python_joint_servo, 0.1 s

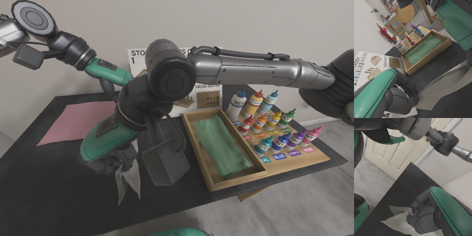R joints 110 32 -82 127 101 -58 2, 305 79 149, 1 1 -100, -8 100 1, 0, tips 16 39 124, 21 54 126, 4 53 125, -12 48 122, -27 50 109. L joints 101 50 -72 102 112 -75 -33, 490 91 169, 1 0 -100, -8 100 0, 0, tips 16 -42 123, 21 -55 125, 5 -55 124, -13 -50 122, -28 -52 109. Torso joints 173. Base. Head -9 31. Camera 183 -14 399, 71 -13 -69, -15 -99 3
right.servo_j([1.927, 0.563, -1.424, 2.222, 1.762, -1.021, 0.036])
right.gripper.move(0.000)
right.move_thumb(0.016, 0.039, 0.124)
right.move_index(0.021, 0.054, 0.126)
right.move_middle(0.004, 0.053, 0.125)
right.move_ring(-0.012, 0.048, 0.122)
right.move_little(-0.027, 0.050, 0.109)
left.servo_j([1.763, 0.874, -1.252, 1.786, 1.963, -1.313, -0.574])
left.gripper.move(0.000)
left.move_thumb(0.016, -0.042, 0.123)
left.move_index(0.021, -0.055, 0.125)
left.move_middle(0.005, -0.055, 0.124)
left.move_ring(-0.013, -0.050, 0.122)
left.move_little(-0.028, -0.052, 0.109)
torso.move(0.173)
base.move(0.000, 0.000, 0.000)
head.move(-0.152, 0.549)

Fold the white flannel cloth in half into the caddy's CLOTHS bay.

right.servo_j([1.899, 0.702, -1.392, 2.284, 1.819, -1.055, -0.053])
right.move_thumb(0.017, 0.055, 0.118)
right.move_index(0.020, 0.045, 0.122)
right.move_middle(0.005, 0.049, 0.123)
left.servo_j([1.796, 0.775, -1.289, 1.752, 1.933, -1.272, -0.514])
left.move_thumb(0.017, -0.055, 0.118)
left.move_index(0.020, -0.046, 0.122)
left.move_middle(0.005, -0.053, 0.123)
left.move_ring(-0.013, -0.051, 0.122)
torso.move(0.171)
